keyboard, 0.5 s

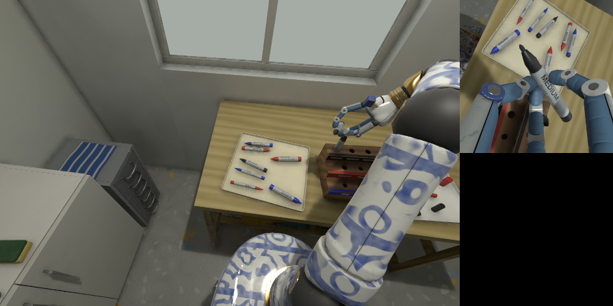R 356 480 461, -60 80 4, 21 10 97, 12, tips 0 -9 147, 22 13 147, -7 3 146. Base. Camera 751, 0 79 61, 100 0 0

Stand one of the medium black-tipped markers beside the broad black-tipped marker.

> d24 f1 w6 k5 e17 j10 x12
